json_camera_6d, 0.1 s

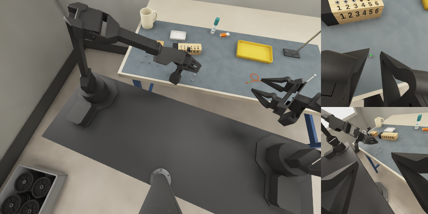R 358 -75 482, -63 -47 62, 75 -58 32, 66. L 151 -230 711, 37 -17 91, 82 52 -23, 22. Camera 630, 0 -40 -92
{"right": {"position": [0.358, -0.075, 0.482], "rotation": [-0.210, -0.661, -0.720, 0.749, -0.582, 0.315], "gripper": 0.066}, "left": {"position": [0.151, -0.230, 0.711], "rotation": [0.433, -0.836, -0.336, 0.821, 0.520, -0.234], "gripper": 0.022}}

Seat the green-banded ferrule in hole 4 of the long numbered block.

{"right": {"position": [0.358, -0.075, 0.482], "rotation": [-0.210, -0.659, -0.722, 0.750, -0.583, 0.314], "gripper": 0.066}, "left": {"position": [0.152, -0.224, 0.722], "rotation": [0.446, -0.829, -0.336, 0.815, 0.532, -0.231], "gripper": 0.021}}
